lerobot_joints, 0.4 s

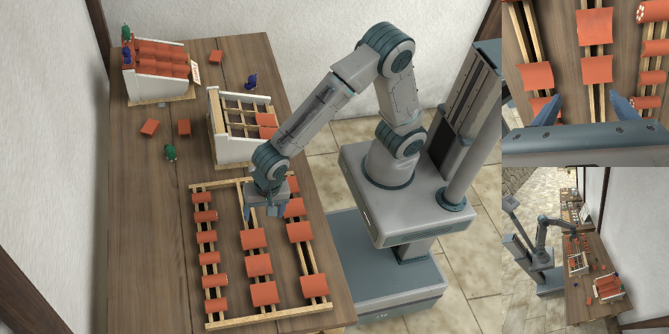R joints -13 18 6 111 -4 49 114, 497 137 99, 5 0 -100, 100 -6 5, 80. Torso joints 410. Base. Camera 690 795 1169, -14 -60 -79, -97 23 1
{"j1.pos": -13.0, "j2.pos": 17.6, "j3.pos": 5.8, "j4.pos": 111.1, "j5.pos": -3.7, "j6.pos": 48.9, "j7.pos": 114.2, "grip.pos": 73, "t1.pos": 409.6, "forward.pos": 0.0, "left.pos": 0.0, "turn_left.pos": 0.0}

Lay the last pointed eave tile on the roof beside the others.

{"j1.pos": -19.8, "j2.pos": 27.7, "j3.pos": 7.1, "j4.pos": 99.1, "j5.pos": -3.9, "j6.pos": 53.1, "j7.pos": 121.4, "grip.pos": 73, "t1.pos": 409.7, "forward.pos": 0.2, "left.pos": 0.0, "turn_left.pos": 0.0}
